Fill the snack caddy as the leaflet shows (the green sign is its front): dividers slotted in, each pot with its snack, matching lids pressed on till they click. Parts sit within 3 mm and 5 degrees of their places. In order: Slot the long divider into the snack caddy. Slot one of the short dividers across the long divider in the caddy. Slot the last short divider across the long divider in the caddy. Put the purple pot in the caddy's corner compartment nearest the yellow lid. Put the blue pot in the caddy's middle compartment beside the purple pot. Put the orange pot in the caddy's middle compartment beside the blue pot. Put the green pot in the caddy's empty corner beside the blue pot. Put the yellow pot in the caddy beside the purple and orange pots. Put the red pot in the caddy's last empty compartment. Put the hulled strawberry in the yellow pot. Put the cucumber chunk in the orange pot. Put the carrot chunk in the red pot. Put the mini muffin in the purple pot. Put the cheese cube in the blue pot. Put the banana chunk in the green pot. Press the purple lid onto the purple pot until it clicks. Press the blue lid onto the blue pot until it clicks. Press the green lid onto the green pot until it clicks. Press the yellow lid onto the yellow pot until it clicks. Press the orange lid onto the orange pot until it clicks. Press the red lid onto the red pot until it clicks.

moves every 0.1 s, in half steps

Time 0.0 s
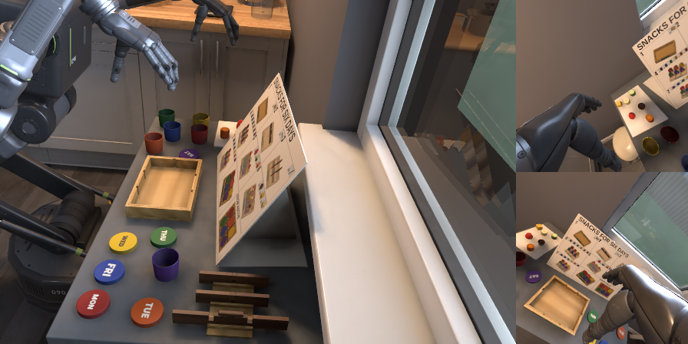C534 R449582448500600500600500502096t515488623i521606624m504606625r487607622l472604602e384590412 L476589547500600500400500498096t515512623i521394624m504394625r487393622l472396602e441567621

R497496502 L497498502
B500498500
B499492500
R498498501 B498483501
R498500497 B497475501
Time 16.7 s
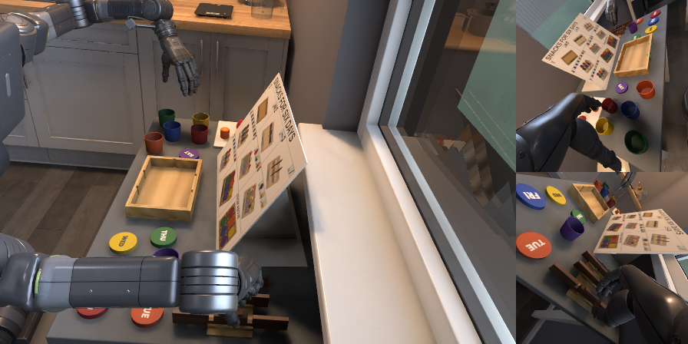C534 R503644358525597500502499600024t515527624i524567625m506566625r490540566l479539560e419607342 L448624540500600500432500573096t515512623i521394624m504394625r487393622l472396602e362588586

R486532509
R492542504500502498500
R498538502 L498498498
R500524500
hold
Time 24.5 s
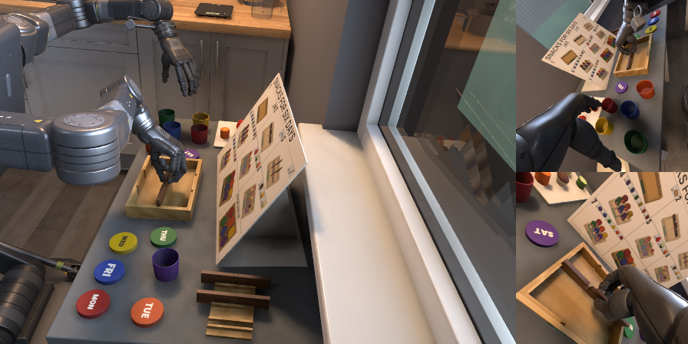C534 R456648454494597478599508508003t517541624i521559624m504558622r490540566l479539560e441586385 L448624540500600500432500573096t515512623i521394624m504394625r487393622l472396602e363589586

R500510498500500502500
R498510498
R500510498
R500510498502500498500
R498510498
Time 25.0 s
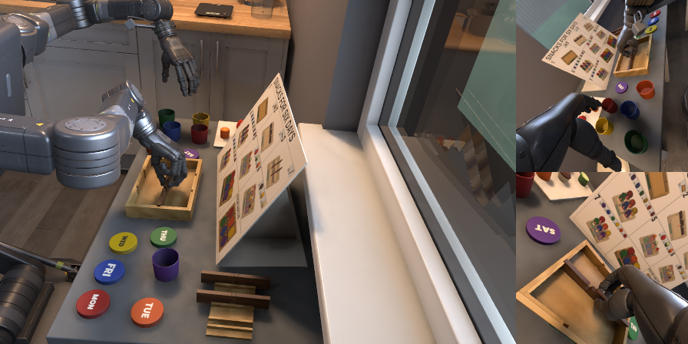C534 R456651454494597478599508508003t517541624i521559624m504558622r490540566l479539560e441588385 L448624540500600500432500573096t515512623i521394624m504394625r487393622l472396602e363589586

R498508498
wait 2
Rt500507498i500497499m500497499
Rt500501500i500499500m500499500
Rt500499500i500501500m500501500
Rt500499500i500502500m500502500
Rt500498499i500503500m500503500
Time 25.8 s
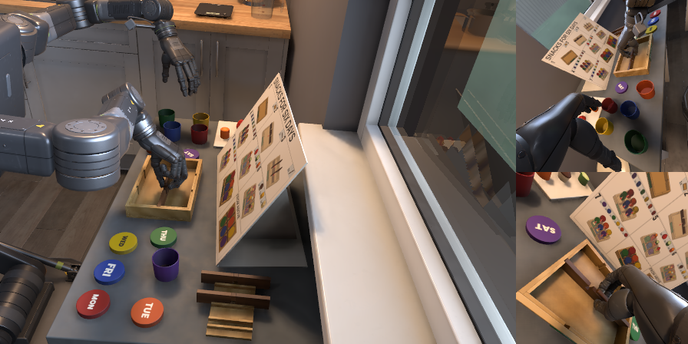C534 R456652454494597478599508507007t516538624i521561624m504559622r490540566l479539560e441589384 L448624540500600500432500573096t515512623i521394624m504394625r487393622l472396602e363589586

R498496498i500503500m500503500
R498480498t500491500i501505501m501505501
R500464494500498500500t499491501m502505502
R507452480500490500500t499492501i502502501m502503503
R516452461500480500500
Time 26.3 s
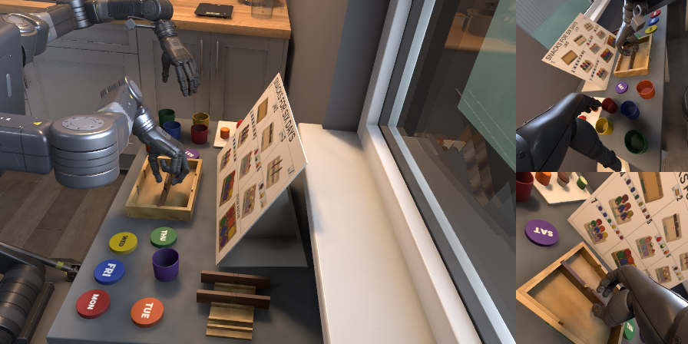C534 R457647453494597478599508510022t516529624i522566625m505565624r490540566l479539560e440586382 L448624540500600500432500573096t515512623i521394624m504394625r487393622l472396602e363589586

R525464437502470498500m501501501e480470413
R531478419502464498500
R536488411500460496500
R536494411500460496500
R536496413502460498500
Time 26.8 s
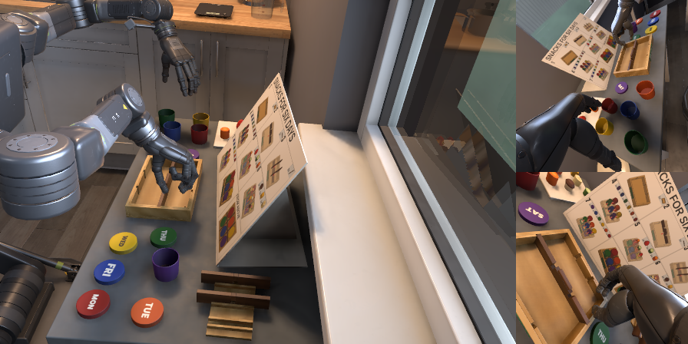C534 R465642435503598478592506538024t515528624i523566625m506566625r490540566l479539560e433582358 L448624540500600500432500573096t515512623i521394624m504394625r487393622l472396602e363588586

R536498411502460498500e438500397
R538498412502460498500e436498407
R538498410500462496500e435500419
R538498410500462496500e437504429
R536498411500460498500e440502439
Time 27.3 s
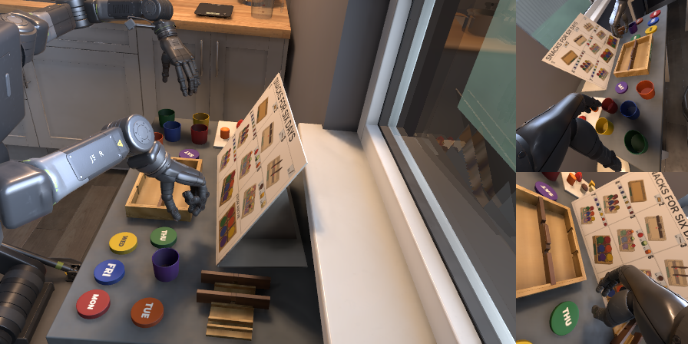C534 R474642414512598481575504566024t515528624i523566625m506566625r490540566l479539560e417582336 L448624540500600500432500573096t515512623i521394624m504394625r487393622l472396602e362588586

R536500411502460498500e448504452
R540498414502460498500
R542498412500460496500
R546498414500460496500
R550498416500460496500
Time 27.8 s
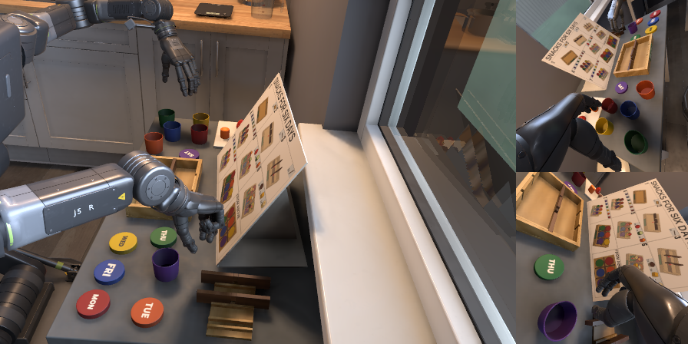C534 R485642393519597487549502587024t515528624i523566625m506566625r490540566l479539560e408584327 L448624540500600500432500573096t515512623i521394624m504394625r487393622l472396602e363589586

R553498422500458496500
R559498426500458496500
R565498435500460496500
R568500443500462498500
R566502451500464498500
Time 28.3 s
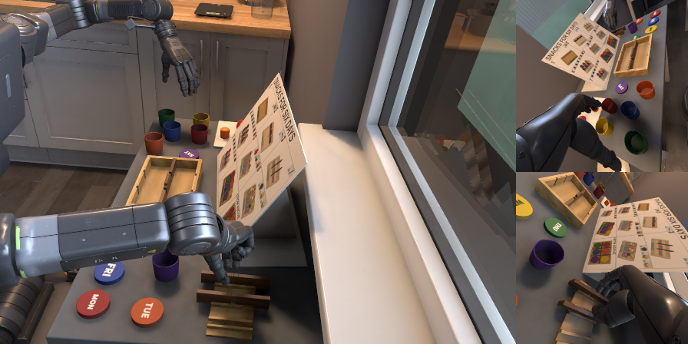C534 R500642376524597495518501598024t515528624i523566625m506566625r490540566l479539560e414590333 L448624540500600500432500573096t515512623i521394624m504394625r487393622l472396602e363589586

R552510462500470498500e559510563
R535516471500478496500
R517512483
R504506492
hold
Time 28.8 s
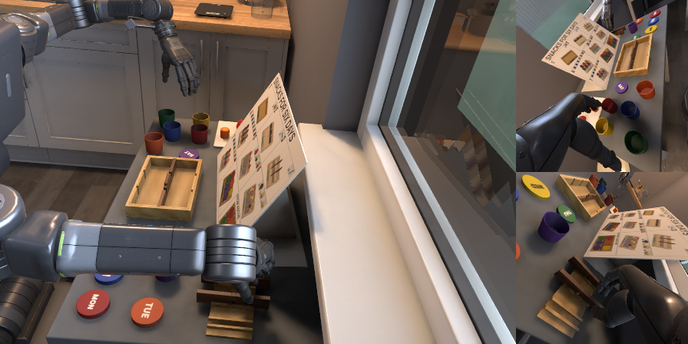C534 R509645370526597500501500600024t515528624i523566625m506566625r490540566l479539560e423592342 L448624540500600500432500573096t515512623i521394624m504394625r487393622l472396602e362588586

hold
R500520500
R502540500500502500500
R502542500
R500524498
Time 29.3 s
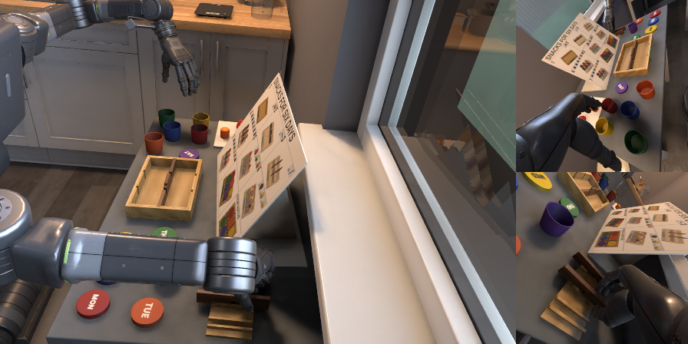C534 R509651370526597499502500600024t515528624i523566625m506566625r490540566l479539560e424595344 L448624540500600500432500573096t515512623i521394624m504394625r487393622l472396602e362588586

R498508500
hold
R498498500
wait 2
Rt500507500i499497500m498496500
Rt500510499i498493498m498493497
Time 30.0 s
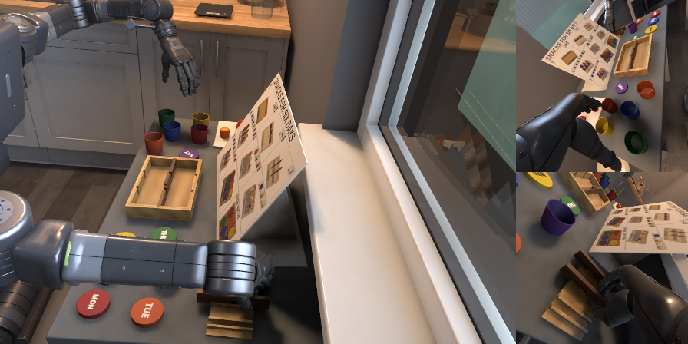C534 R509652371526597499502500600022t515529624i523565625m506566625r490540566l479539560e424596344 L448624540500600500432500573096t515512623i521394624m504394625r487393622l472396602e362588586

Rt501511498
Rt502512497i499493498m500493497
Rt502511498i500493498m500494497
Rt501510498m500494497
Rt501512497i500494498m500494497
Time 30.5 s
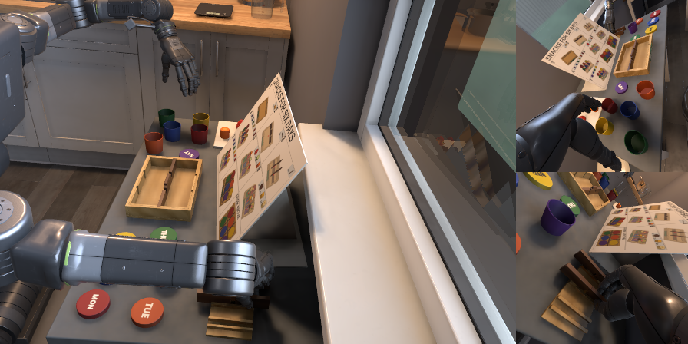C534 R509652371526597499502500600004t516539624i522558623m504558622r490540566l479539560e424596344 L448624540500600500432500573096t515512623i521394624m504394625r487393622l472396602e362588586

Rt501515495
hold
hold
R498486500
R498468500
